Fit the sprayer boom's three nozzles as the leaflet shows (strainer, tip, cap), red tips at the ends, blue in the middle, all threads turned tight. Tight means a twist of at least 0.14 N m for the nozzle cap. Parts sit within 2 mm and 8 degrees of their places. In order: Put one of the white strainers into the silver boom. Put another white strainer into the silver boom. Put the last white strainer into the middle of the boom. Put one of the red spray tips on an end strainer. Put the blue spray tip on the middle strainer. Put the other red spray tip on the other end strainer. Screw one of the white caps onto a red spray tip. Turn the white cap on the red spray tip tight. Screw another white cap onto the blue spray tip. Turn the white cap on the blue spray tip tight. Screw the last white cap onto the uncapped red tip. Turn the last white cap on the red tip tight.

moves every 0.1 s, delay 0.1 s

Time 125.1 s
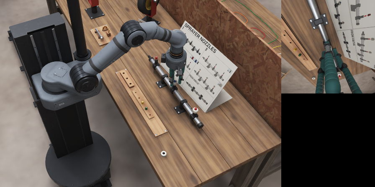C550 R550826545505600502563495577035e497727522

R500500500499490500500
hold
R499500500500500500484
hold
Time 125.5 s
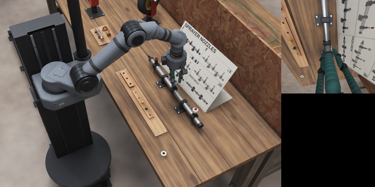C550 R550826545505600502541496591035e497727522

R500500500
hold
hold
hold
hold
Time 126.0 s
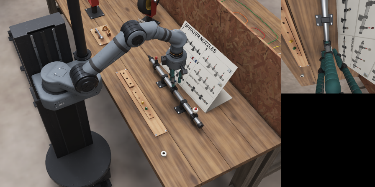C550 R550826545505600502540496591034e497727522

hold
hold
hold
R500500500500500500493
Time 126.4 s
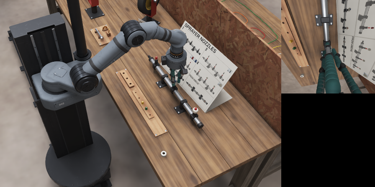C550 R550826545505600502541496591025e497727522

R500500500500500500504
hold
hold
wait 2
R500500500501522500500
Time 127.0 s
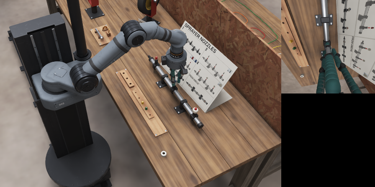C550 R550826545505600502541496591025e497727522

R500500500502543501500
R500500500502551501500
R500500500503551501500
R500500500503551501500
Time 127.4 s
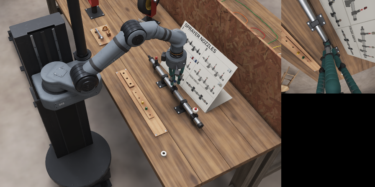C550 R550826545505600501580495560025e497727523

R500500500503552501500
R499500500503552500500
R499500500503551500500
R500500500503551501500
